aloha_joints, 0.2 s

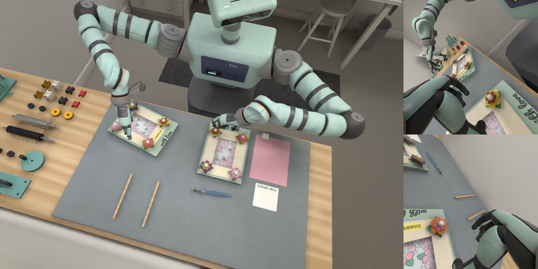R joints 111 107 -97 135 -115 55 -155, 445 -286 112, 0 0 -100, 94 33 0, 42, tips 12 2 98, 13 77 99, 5 37 62. L joints 87 68 -59 138 113 -65 23, 345 58 111, 0 0 -100, -9 100 0, 36, tips 13 -7 95, 12 -74 97, 6 -37 62. Torso joints 176. Base. Camera 814 55 911, -46 -8 -88, -25 97 4
[1.515, 1.193, -1.027, 2.412, 1.967, -1.142, 0.409, 0.45, 0.013, -0.007, 0.095, 0.012, -0.074, 0.097, 0.006, -0.037, 0.062, 1.929, 1.869, -1.700, 2.358, -2.012, 0.960, -2.710, 0.52, 0.012, 0.002, 0.098, 0.013, 0.077, 0.099, 0.005, 0.037, 0.062, 0.176, 0.000, 0.000, 0.000]

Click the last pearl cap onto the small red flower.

[1.451, 1.413, -0.951, 2.389, 2.110, -1.127, 0.272, 0.51, 0.013, -0.002, 0.098, 0.013, -0.076, 0.100, 0.006, -0.037, 0.063, 1.927, 1.866, -1.701, 2.355, -2.013, 0.959, -2.709, 0.52, 0.013, 0.003, 0.098, 0.013, 0.077, 0.099, 0.005, 0.037, 0.062, 0.176, 0.000, 0.000, 0.000]
